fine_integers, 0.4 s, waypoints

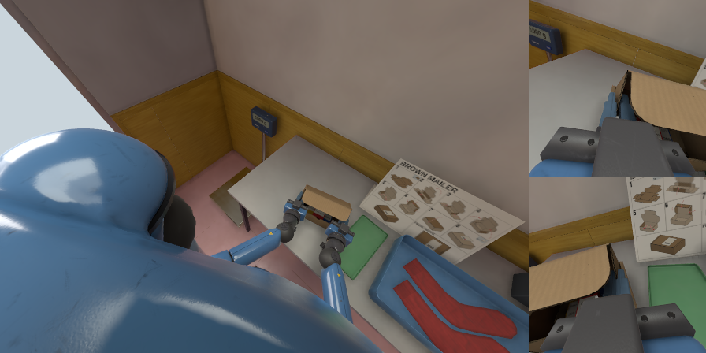R 528 -115 116, 97 -6 -24, -7 -100 -6, 2. L 530 88 116, 97 3 -25, 5 -100 6, 10. Base. Camera 92 37 857, 49 29 -82, 51 -86 0
52842,-11542,11628,-24651,1520,-19342,237,52986,8762,11572,24653,1184,19147,1004,0,0,0

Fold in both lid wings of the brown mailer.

52889,-11588,11621,-24726,1561,-19392,0,50036,8973,11153,24672,1171,19135,2234,6,-5,-1
